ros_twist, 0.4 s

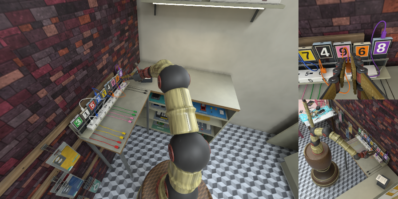R 802 -122 207, 71 55 -44, 60 -80 -3, 11. Base. Camera 45 143 766, 58 -39 -72, -56 -83 0

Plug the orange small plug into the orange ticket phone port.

twist: {linear: {x: 0.155, y: 0.059, z: 0.078}, angular: {x: 0.48, y: -0.76, z: 0.02}}
gripper: {position: 0.000}
cmd_vel: {linear: {x: 0.000, y: 0.000}, angular: {z: 0.000}}
